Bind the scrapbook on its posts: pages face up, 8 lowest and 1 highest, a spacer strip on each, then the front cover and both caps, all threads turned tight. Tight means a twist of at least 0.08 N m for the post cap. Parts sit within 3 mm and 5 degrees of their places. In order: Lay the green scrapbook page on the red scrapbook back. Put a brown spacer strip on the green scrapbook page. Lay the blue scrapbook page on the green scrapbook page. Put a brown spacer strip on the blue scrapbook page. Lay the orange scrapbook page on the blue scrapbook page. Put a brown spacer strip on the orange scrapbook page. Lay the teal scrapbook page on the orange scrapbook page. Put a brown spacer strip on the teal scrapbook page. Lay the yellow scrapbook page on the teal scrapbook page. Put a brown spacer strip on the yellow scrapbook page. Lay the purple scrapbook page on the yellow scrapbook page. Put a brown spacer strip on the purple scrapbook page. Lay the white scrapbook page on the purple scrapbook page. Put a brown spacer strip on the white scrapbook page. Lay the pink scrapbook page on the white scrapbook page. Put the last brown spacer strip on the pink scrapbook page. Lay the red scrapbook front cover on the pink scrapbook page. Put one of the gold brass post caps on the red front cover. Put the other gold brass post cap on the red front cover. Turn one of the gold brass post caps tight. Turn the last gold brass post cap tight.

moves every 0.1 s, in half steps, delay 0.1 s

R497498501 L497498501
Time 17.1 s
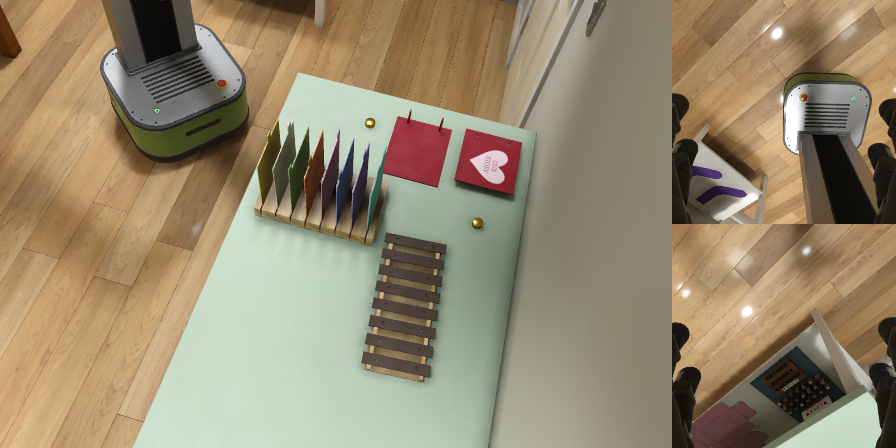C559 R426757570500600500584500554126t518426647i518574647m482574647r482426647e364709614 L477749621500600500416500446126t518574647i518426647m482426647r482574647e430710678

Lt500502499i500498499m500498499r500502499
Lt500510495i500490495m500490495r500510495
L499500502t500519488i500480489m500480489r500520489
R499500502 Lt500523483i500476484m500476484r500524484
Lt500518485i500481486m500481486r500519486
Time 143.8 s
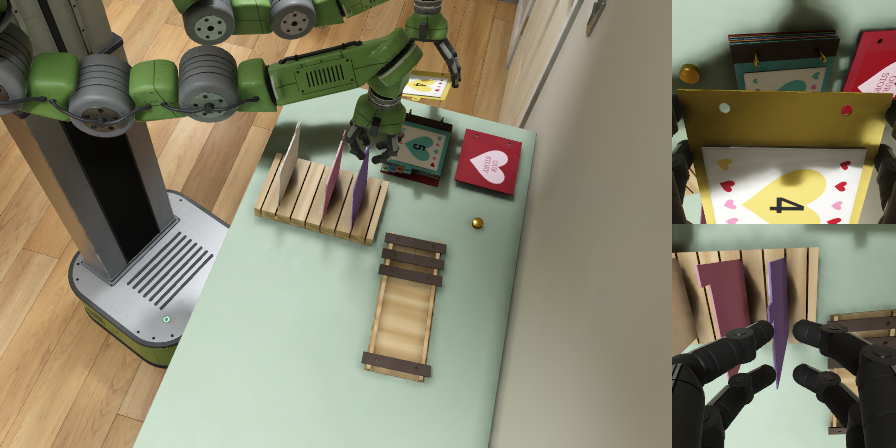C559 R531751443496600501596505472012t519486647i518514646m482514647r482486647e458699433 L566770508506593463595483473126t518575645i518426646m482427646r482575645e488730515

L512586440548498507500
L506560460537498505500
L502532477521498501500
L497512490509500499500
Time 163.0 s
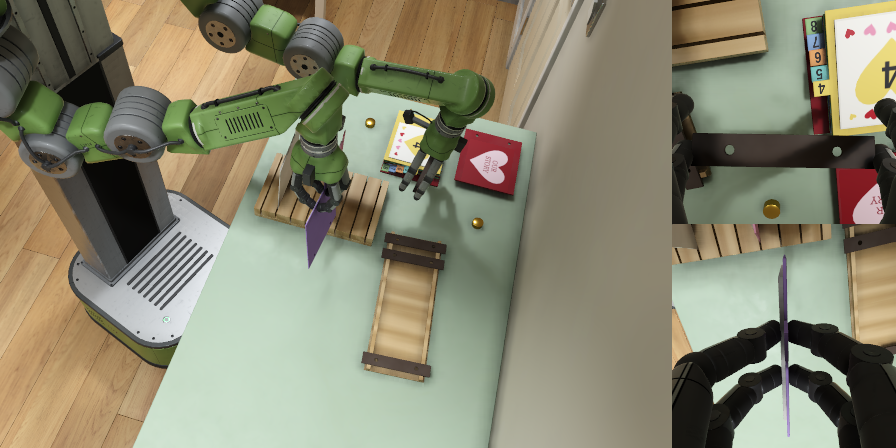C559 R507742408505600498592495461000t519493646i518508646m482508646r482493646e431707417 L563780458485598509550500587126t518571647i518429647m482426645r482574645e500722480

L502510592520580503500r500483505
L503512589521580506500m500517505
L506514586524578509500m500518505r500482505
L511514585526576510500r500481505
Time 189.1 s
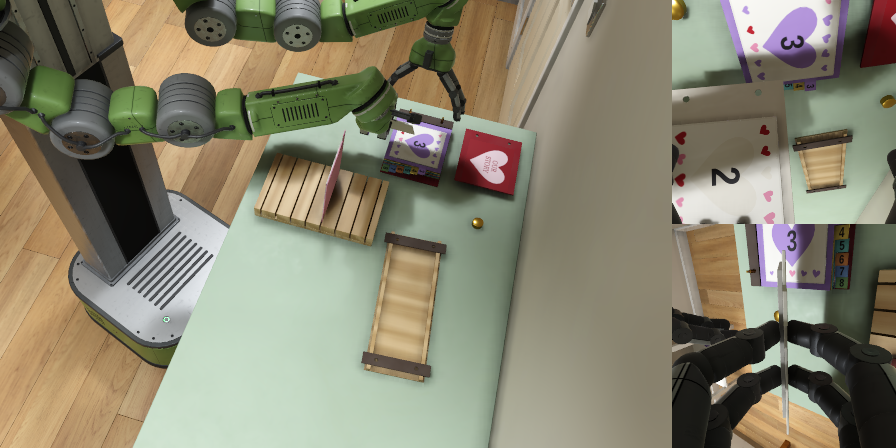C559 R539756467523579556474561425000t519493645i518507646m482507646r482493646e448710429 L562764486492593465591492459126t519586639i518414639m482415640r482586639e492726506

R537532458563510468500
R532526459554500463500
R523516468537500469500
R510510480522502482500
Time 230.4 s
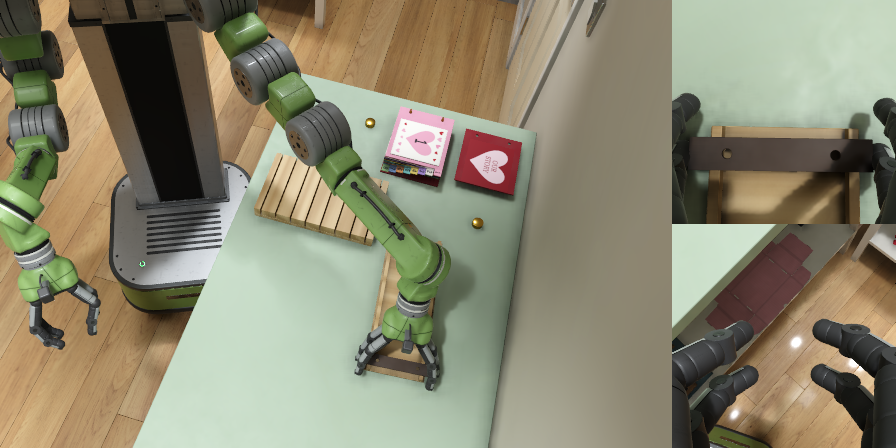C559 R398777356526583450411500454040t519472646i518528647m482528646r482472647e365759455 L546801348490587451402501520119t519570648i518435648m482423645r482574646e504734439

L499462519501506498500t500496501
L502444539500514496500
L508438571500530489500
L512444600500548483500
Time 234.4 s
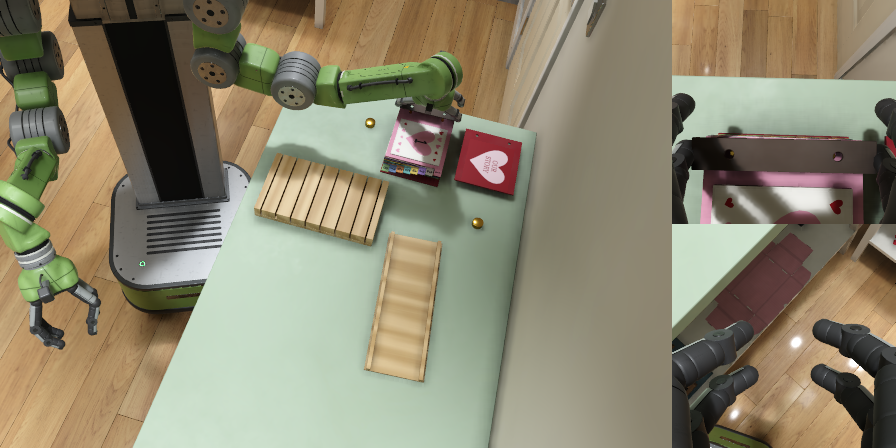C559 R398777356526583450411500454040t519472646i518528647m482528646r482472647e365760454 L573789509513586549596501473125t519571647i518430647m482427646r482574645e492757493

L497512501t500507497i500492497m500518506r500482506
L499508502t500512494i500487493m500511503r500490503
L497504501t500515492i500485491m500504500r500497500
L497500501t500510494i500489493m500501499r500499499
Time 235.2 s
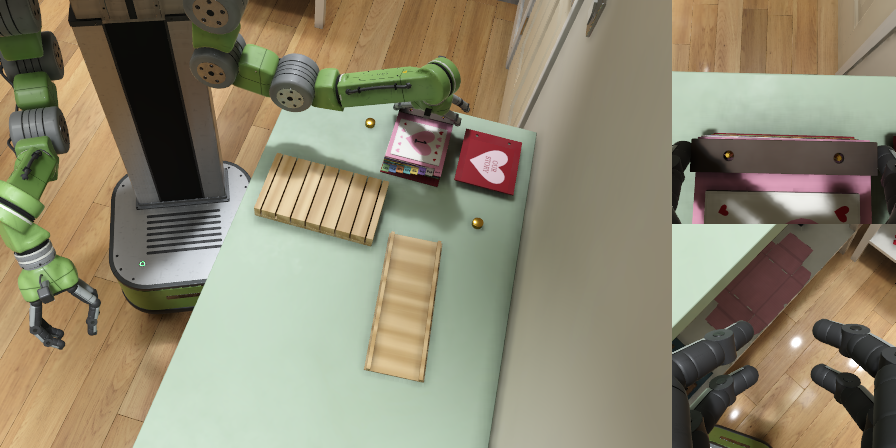C559 R398777356526583450411500454040t519472646i518528647m482528646r482472647e365760454 L573793509513586549596501473126t519588638i518412638m482424643r482577643e492759493

Lm500491496r500508496
L499496502m500493496r500507496
L497488501r500504498
L503476499t500498501i500502501m500499500r500501500
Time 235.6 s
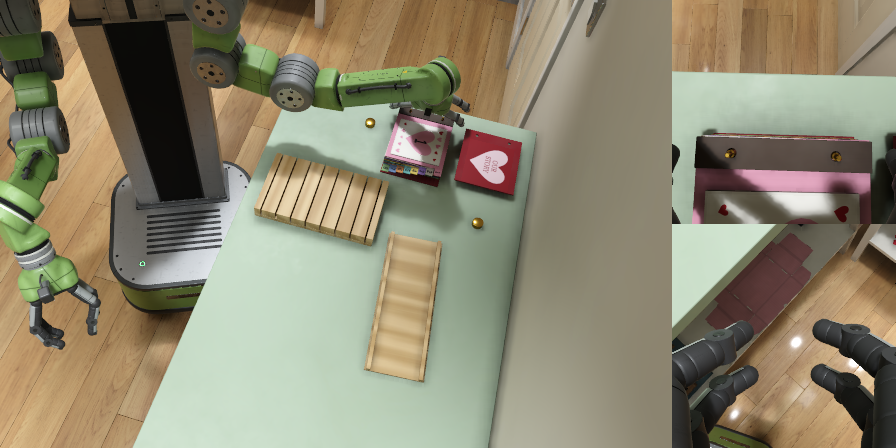C559 R398777356526583450411500454040t519472646i518528647m482528646r482472647e365760454 L573793509513586549596501473126t519588638i518412638m482414639r482586639e492759493

L524462494494498504500t500495503i500504503m500505503r500496503
L550458487489496511500t500498501i500502501m500501501r500499501
L571472475482496515500t500497502i500503502m500504502r500496502
L585488466475496514500t500501499i500499499m500499499r500501499
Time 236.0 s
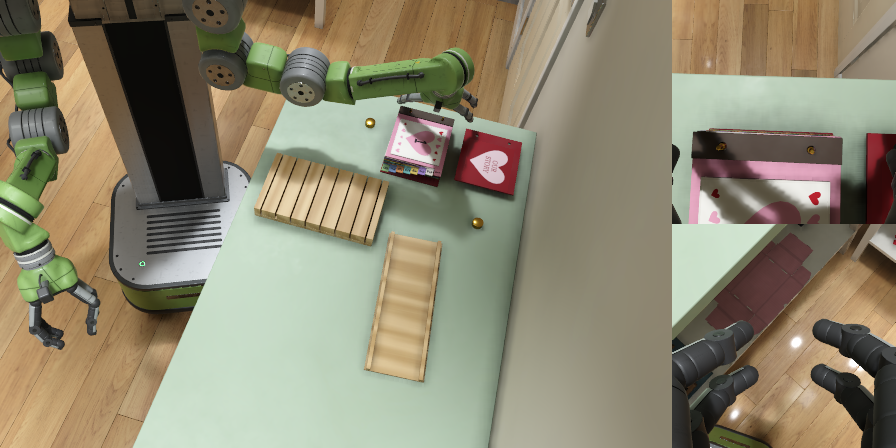C559 R398777356526583450411500454040t519472646i518528647m482528646r482472647e365760454 L578786507509589546596504474126t519585640i518415639m482415640r482585640e500751492

L589496461470496512500i500499499
L589502456465498508500t500502499i500499499m500498499r500502499
L586508457461500502500
L580516462458502497500
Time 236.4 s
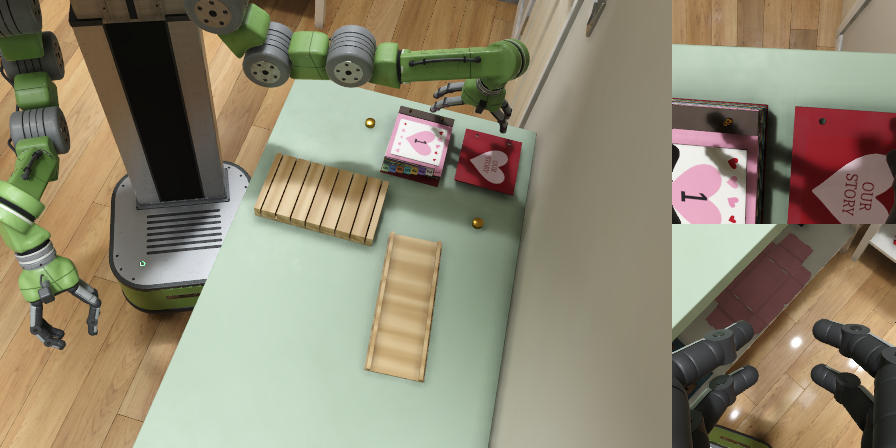C559 R398777356526583450411500454040t519472646i518528647m482528646r482472647e365760454 L598786498497596526596510475126t519586639i518414639m482415639r482586639e523734492

L568520472460504492500
L542514484475502493500
L517506496489502494500
hold
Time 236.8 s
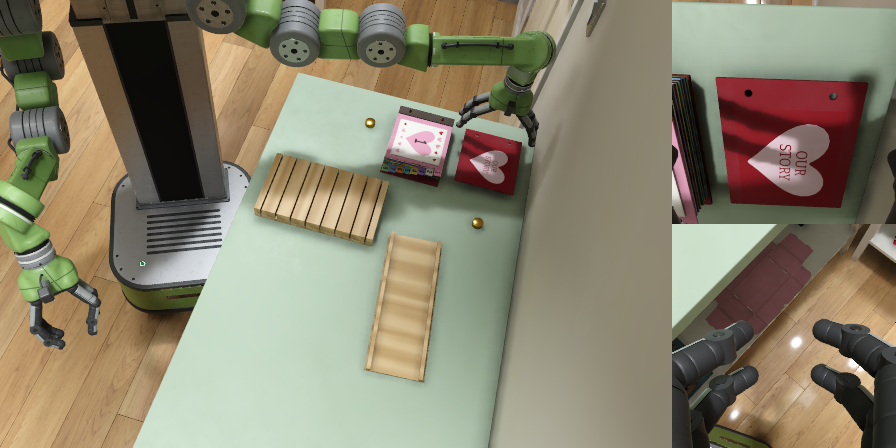C559 R398777356526583450411500454040t519472646i518528647m482528646r482472647e365760454 L612789491498600502596502473126t519586639i518414639m482414639r482586639e535724495

L497502501499500497500
hold
hold
L498508499
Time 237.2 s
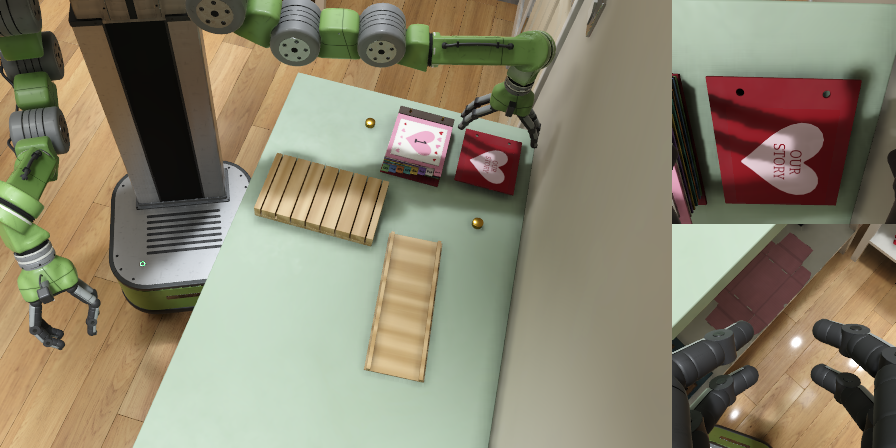C559 R398777356526583450411500454040t519472646i518528647m482528646r482472647e365760454 L612790491500600500596500472126t519586639i518414639m482414639r482586639e535725496

L495522496
L494536493
L494544493498500499500
L495542496
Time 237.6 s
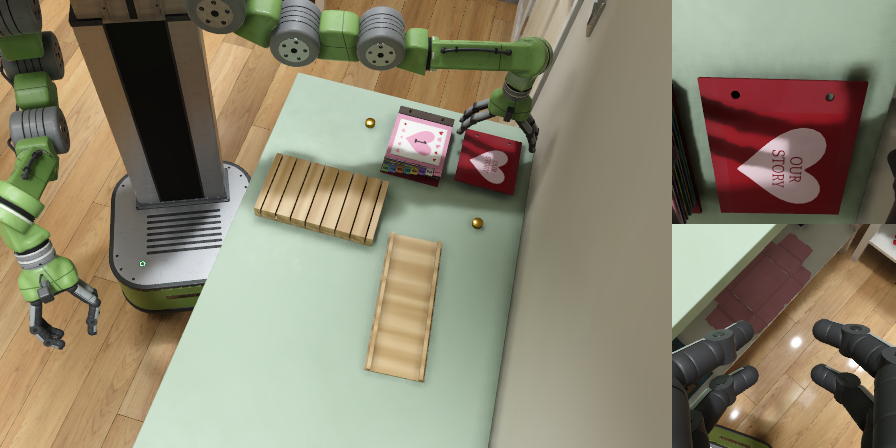C559 R398777356526583450411500454040t519472646i518528647m482528646r482472647e365760454 L612795490500600500596500472126t519586639i518414639m482414639r482586639e535727495

L496536499t500497503i500500501m500502502r500497502
L497524501t500491506i500505504m500508505r500492505
L497512501t500487507i500510507m500512507r500488507
Lt500488505i500512507m500512506r500489506
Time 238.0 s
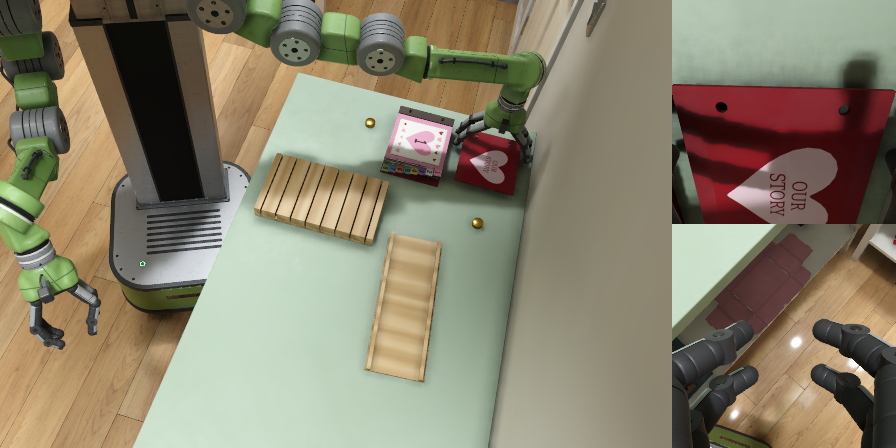C559 R398777356526583450411500454040t519472646i518528647m482528646r482472647e365760454 L612803489500600499596500472126t519583642i518415640m482416641r482583641e535730495

Lt500496501i500501500m500501500r500501500
Lt500501499i500503501m500505502r500498501
Lt500498501i500509503m500511504r500491503
Lt500493502i500516505m500518506r500484505
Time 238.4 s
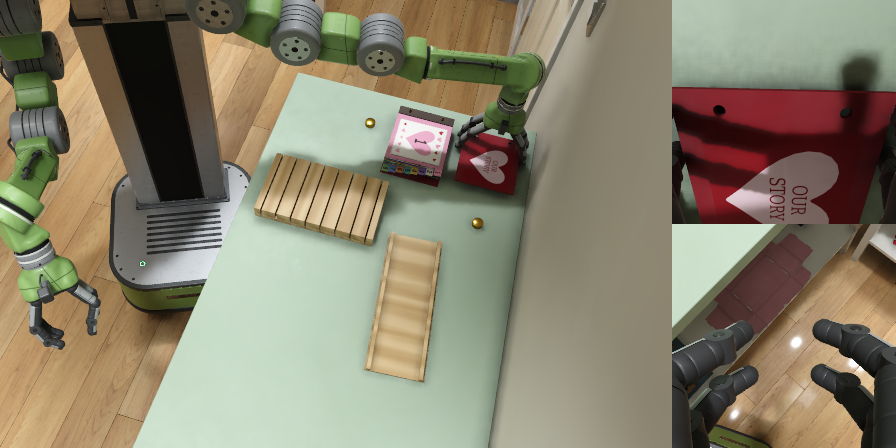C559 R398777356526583450411500454040t519472646i518528647m482528646r482472647e365760454 L612804489500600499596500472126t519576645i518420643m482421643r482578644e535731495

Lt500490503i500516505m500518506r500483505
Lt500489503m500518506r500483505
Lr500483505
Lr500483505
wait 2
L497490501
L496476500
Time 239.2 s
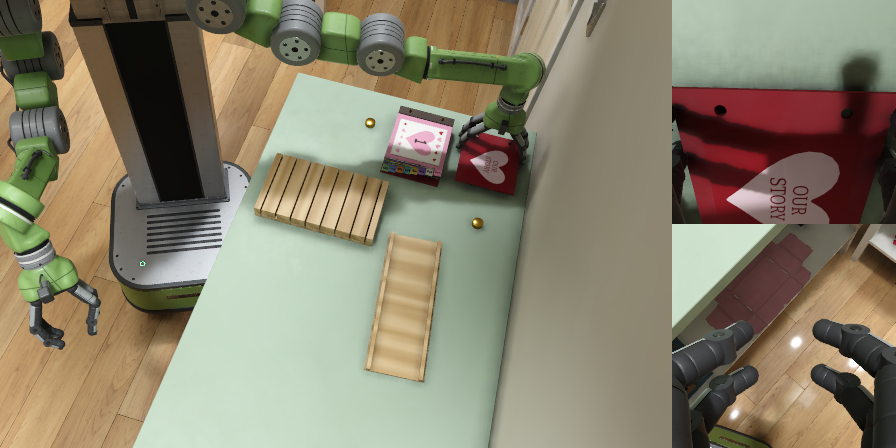C559 R398777356526583450411500454040t519472646i518528647m482528646r482472647e365760454 L612803489500600499596500472126t519575645i518423644m482423644r482576645e535731495

L493446497501498498500
L486418493501496496500e484500496
L466400489500494496500
L444402490500492496500
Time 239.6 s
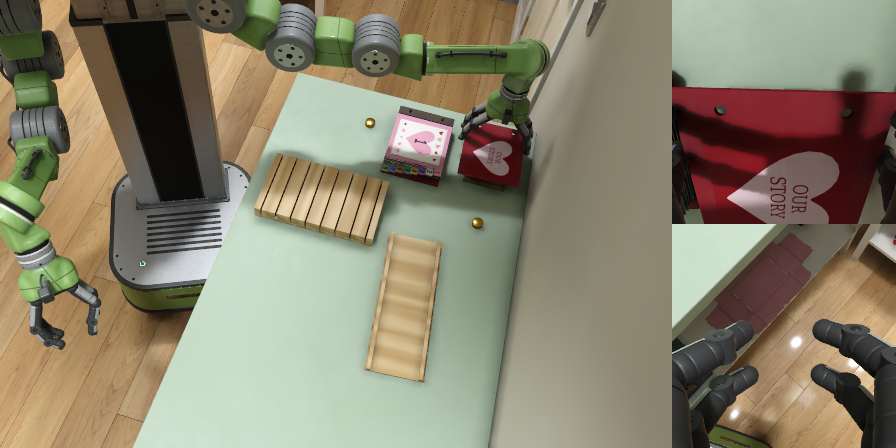C559 R398777356525583450411500454040t519472646i518528647m482528646r482472647e365759454 L610790488502600500597498474126t519576645i518423644m482423644r482576645e533731494

L417434499501494496500
L398472511
L388512525
L389538535500504506500
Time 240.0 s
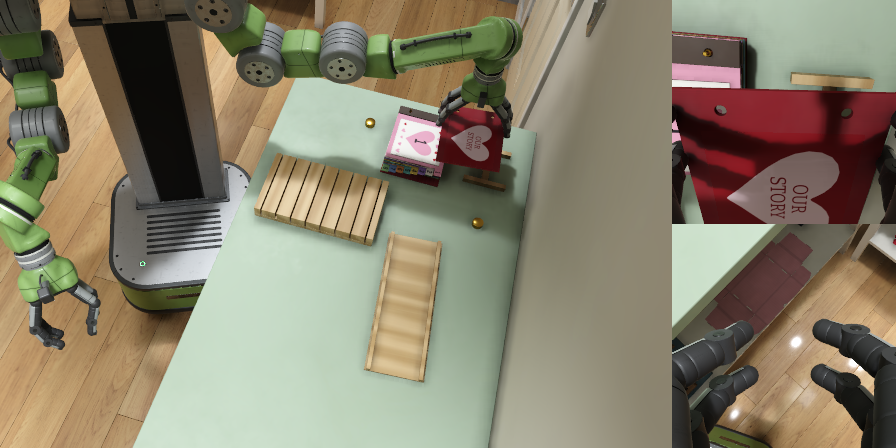C559 R398777356525583450411500454040t519472646i518528647m482528646r482472647e365759454 L592779488506600501597494478126t519576645i518423644m482423644r482576645e517737495

L396548538498508510500
L409546537498510510500
L439532526
L471516515500502506500
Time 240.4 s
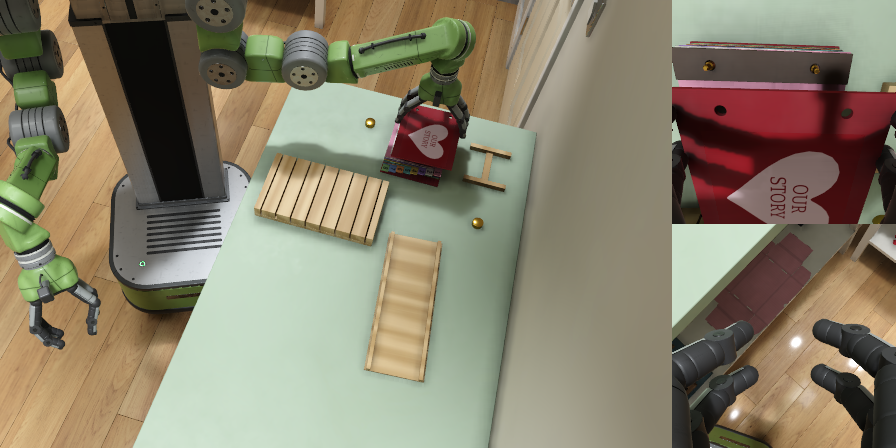C559 R398777356525583450411500454040t519472646i518528647m482528646r482472647e365759454 L571789495502600500596498472126t519576645i518423644m482423644r482576645e497747499

L489504507
L497500503499502502500
hold
Lt500489504i500514505m500517505
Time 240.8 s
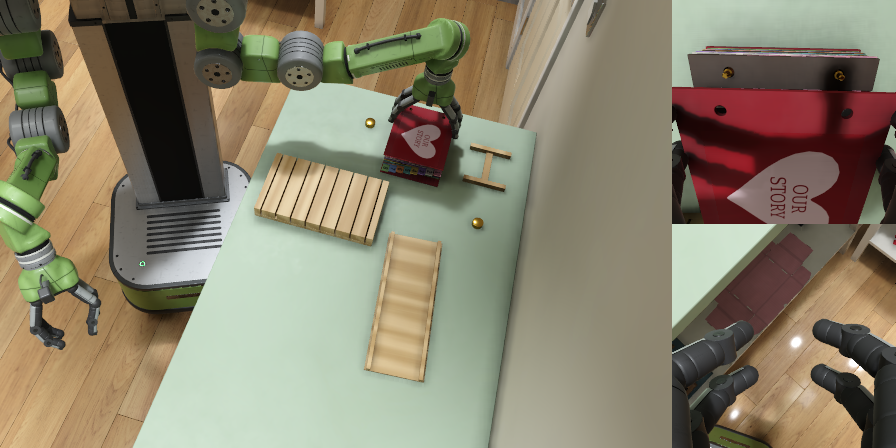C559 R398777356525583450411500454040t519472646i518528647m482528646r482472647e365759454 L569790496500600500596500471126t519576645i518423644m482423644r482576645e495748499

hold
L501498509497498501500
L504500518497498503500
L504504523497500503500
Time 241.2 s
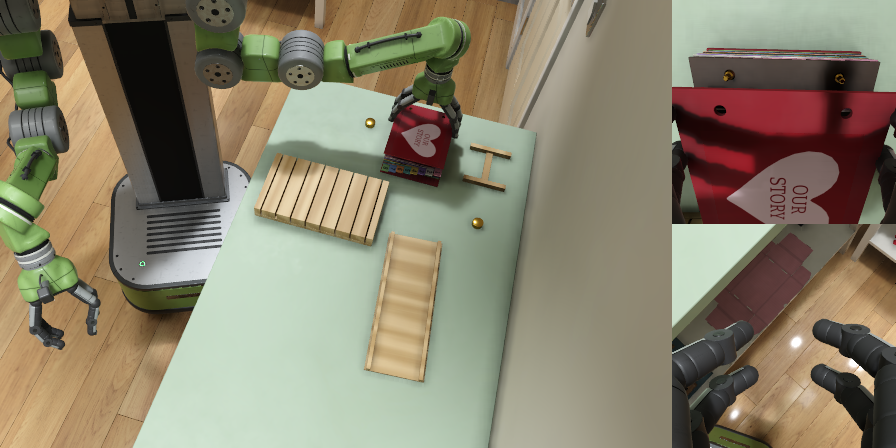C559 R398777356526583450411500454040t519472646i518528647m482528646r482472647e365759454 L569790497500600499596500472126t519575645i518423644m482423644r482576645e495748500

L502508522496500500500
L501510513
L498512506t500491503i500511504m500513505r500487505
L497512501500500500500t500497501i500504502m500505502r500495502
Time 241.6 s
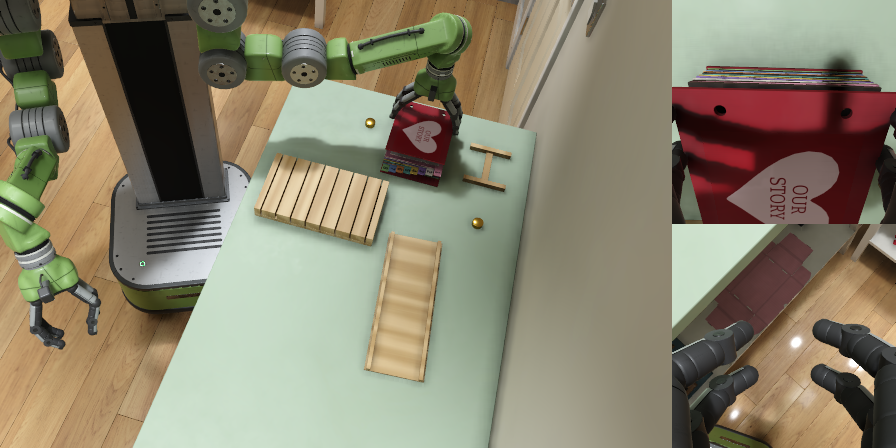C559 R398777356526583450411500454040t519472646i518528647m482528646r482472647e365759454 L570792501499600497596500472126t519575645i518423644m482423644r482576645e496748501

L497510501t500501500i500499500m500499500r500501500
Lt500501500i500499499m500499499r500501500
Lt500502500i500499499m500499499r500502500
Lt500502499i500498498m500498498
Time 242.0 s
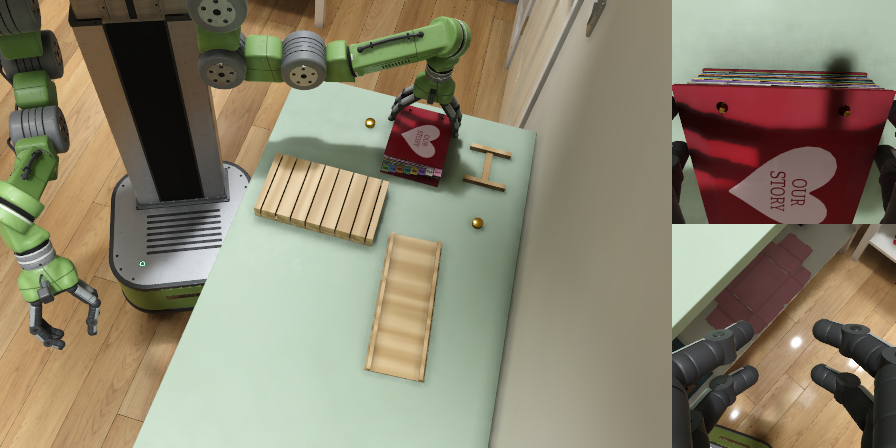C559 R398777356526583450411500454040t519472646i518528647m482528646r482472647e365759454 L570794501499600497596500472126t519577645i518421643m482421643r482577645e496750501

Lt500505497i500494496m500494496r500505497
Lt500510493i500488492m500488492r500511493
Lt500509494i500489493m500489493r500510493
Li500494496m500494496r500506495
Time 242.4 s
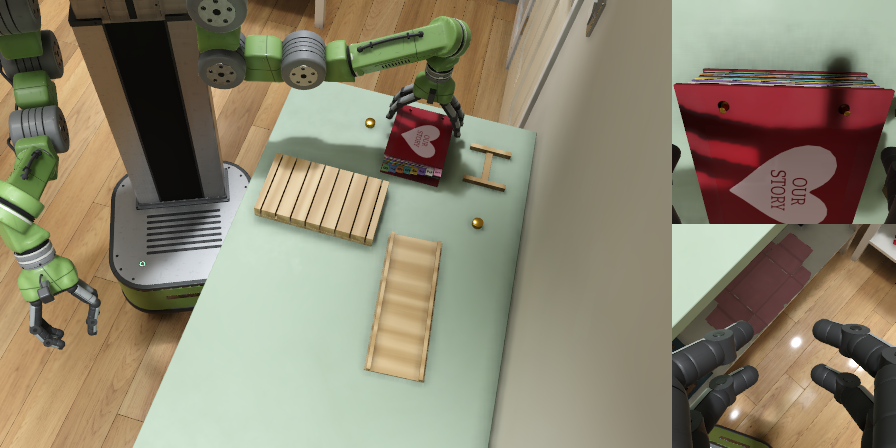C559 R398777356526583450411500454040t519472646i518528647m482528646r482472647e365759454 L570794501499600497596500472126t519585640i518413638m482413638r482585641e496750502

Li500499500m500499500r500502498
Li500502502m500502502
L499488502
L498476499t500497502r500498501
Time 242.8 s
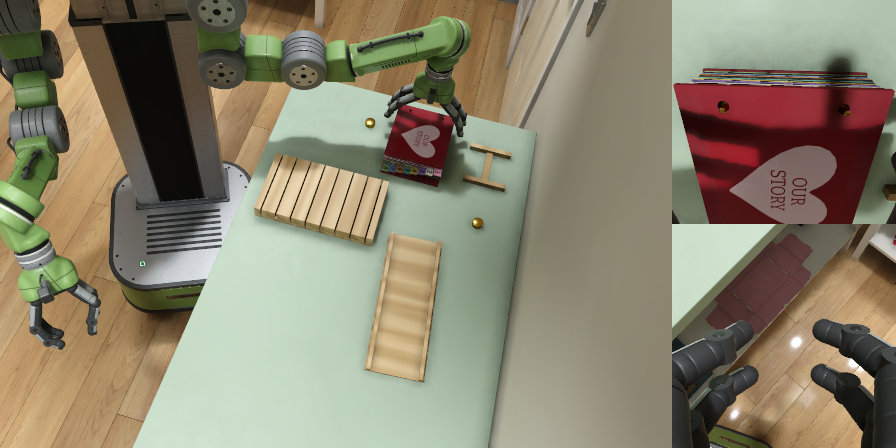C559 R398777356526583450411500454040t519472646i518528647m482528646r482472647e365759454 L570794501499600497596501472126t519588637i518411637m482411637r482588637e496750502

L497460480500488496500t500492506i500507505m500507505r500492506
L493448455500472494500t500488508i500512508m500512508r500488508
Re500498500 L487452420498454489500t500489507i500512508m500512508r500488507e478494473
L482462393496438483500t500490504i500513506m500513506r500487505
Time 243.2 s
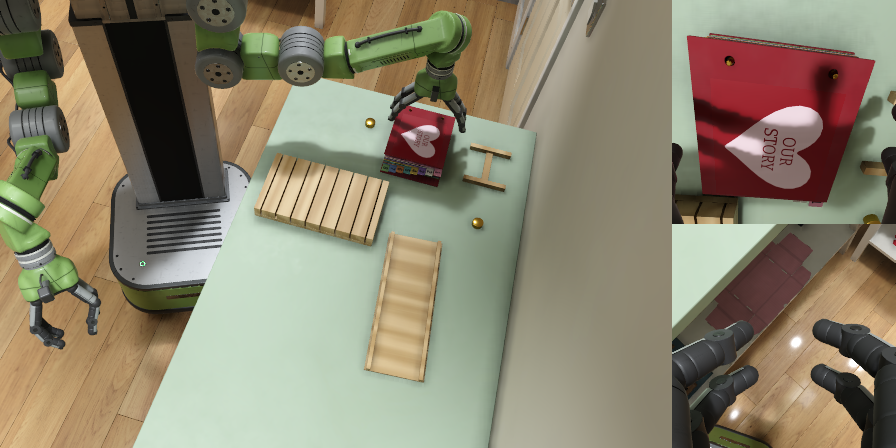C559 R398777356525583450411500454040t519472646i518528647m482528646r482472647e365759454 L570785494503600497599497487126t519579644i518419643m482419643r482580643e495745500

L476468382491432484500t500492502i500514503m500514503r500487503
L469468382487430484500t500494500i500513501m500513501r500490501
L462472385483432487500i500511500m500511500r500488500
L455474385480432490500t500496500i500511500m500511500r500489500
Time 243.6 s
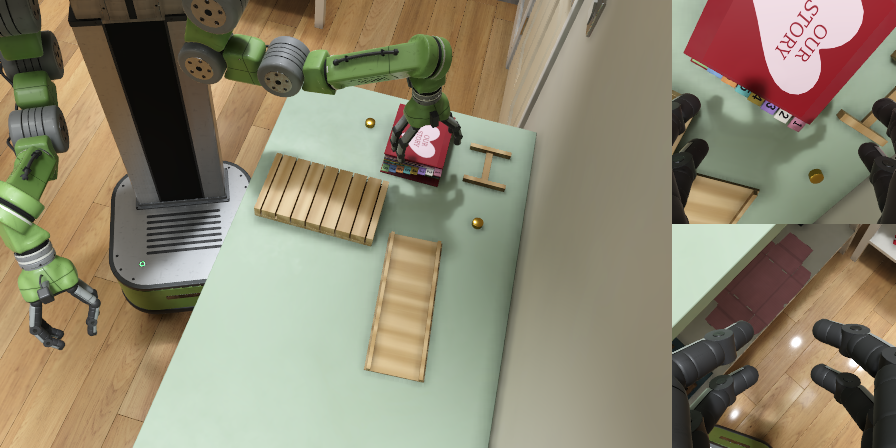C559 R398777356525583450411500454040t519472646i518528647m482528646r482472647e365759454 L565779468518598496592485537117t519569647i518435647m482436647r482565647e487746492

L448478387478432492500t500493500i500511500m500511500r500489500
L443480389475432493500t500490500i500511500m500511500r500489500
L435484393471434498500t500490500i500511500m500511500r500489500
L430486397470436501500t500491500i500511500m500511500r500489500
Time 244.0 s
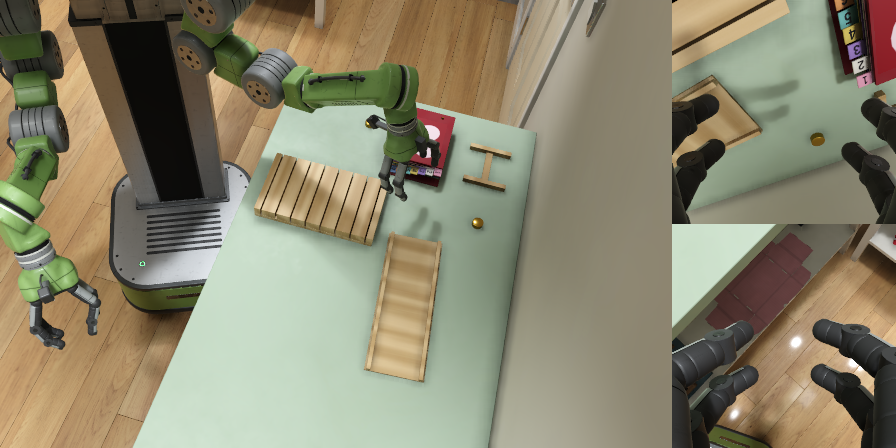C559 R398777356525583450411500454040t519472646i518528647m482528646r482472647e365759454 L554774442528596491560490579095t518560647i518448647m482449647r482552647e480748486

L423488403469436503500t500491500i500511500m500511500r500489500
L417490407468436505500t500491500i500512500m500511500r500488500
L411494411467436509500t500491500i500512500m500512500r500488500
L405498418465436515500t500490500i500512500m500512500r500488500
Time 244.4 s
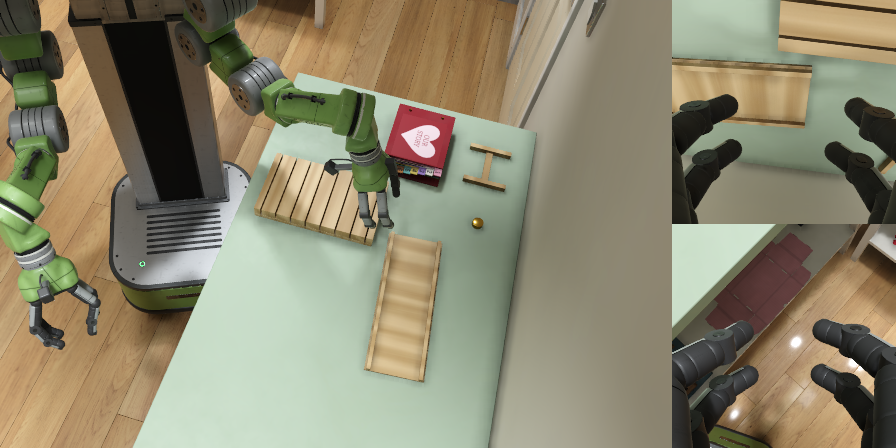C559 R398777356525583450411500454040t519472646i518528647m482528646r482472647e365759454 L537772420532593484515512598070t518548647i518462647m482462647r482538647e473750482

L399502426463438518500t500490500i500505500m500505500r500495500
L395504431464440521500t500489500i500505500m500505500r500495500
L390508440465440525500t500488500
L387512447464440527500t500498500i500507499m500507499r500493499
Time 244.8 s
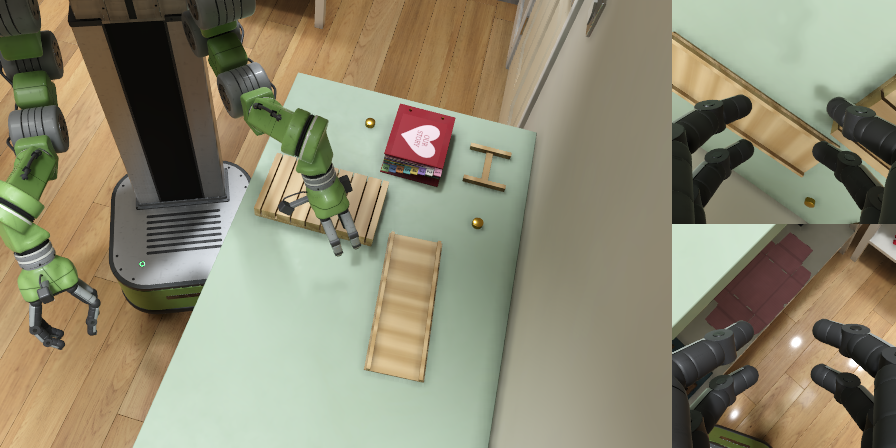C559 R398777356525583450411500454040t519472646i518528647m482528646r482472647e365759454 L515772403530592474467535588049t518535647i518470647m482470647r482530647e466752480

L386516457465442532500t500499500i500501500m500501500r500499500
L383518465467442537500t500498500i500501500m500501500r500499500
L381522475468444539500t500495500i500498500m500498500r500502500
L378526484469446542500
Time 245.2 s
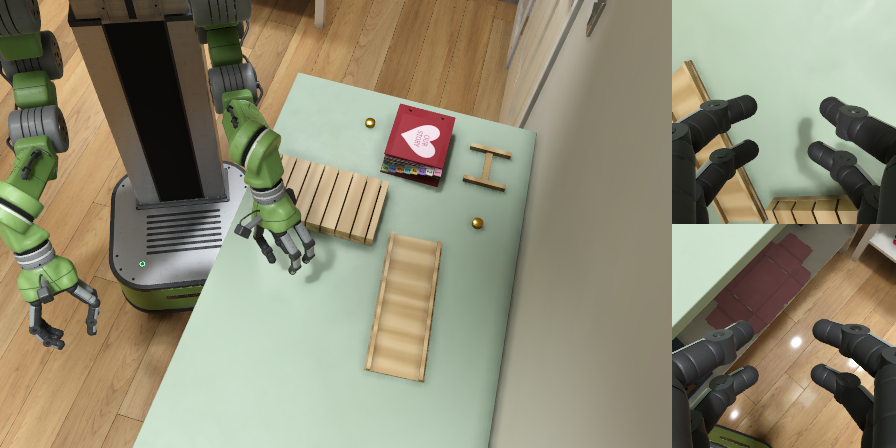C559 R398777356526583450411500454040t519472646i518528647m482528646r482472647e365759454 L489776394522590463426541553042t518531647i518473647m482473647r482527647e460754483

L379528493472448545500
L380530502474450548500
L386532509476456547500
L397532513480462542500
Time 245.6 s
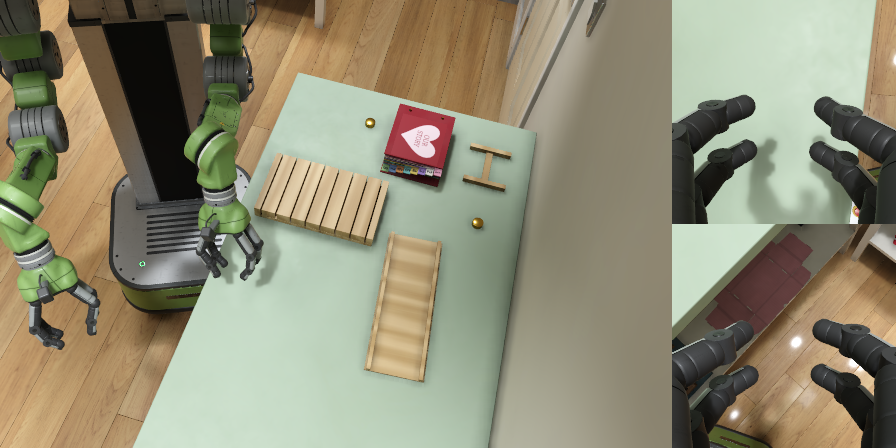C559 R398777356526583450411500454040t519472646i518528647m482528646r482472647e365759454 L462782392510586450403519513040t518528647i518472647m482472647r482528647e456757493

L429524512486476531500
L465512508494488517500
L488506504
L497500501499500502500
